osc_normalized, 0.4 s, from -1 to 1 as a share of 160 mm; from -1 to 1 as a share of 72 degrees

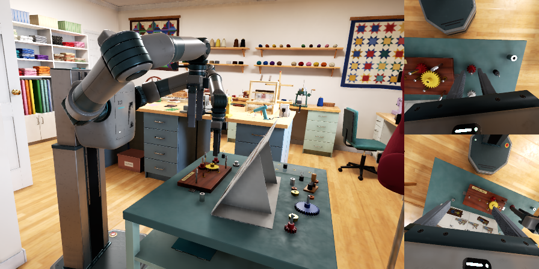R 495 -168 266, 0 0 -100, 0 100 0, 128. L 549 129 54, 0 0 -100, 7 100 0, 38. Base. Camera 677 -1084 442, -16 96 -24, 98 18 4

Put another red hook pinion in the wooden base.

[0.000, 0.000, 0.000, 0.000, 0.000, 0.000, -1.00, -0.001, -0.005, -0.132, 0.000, 0.000, 0.000, 0.41, 0.000, 0.000, 0.000]
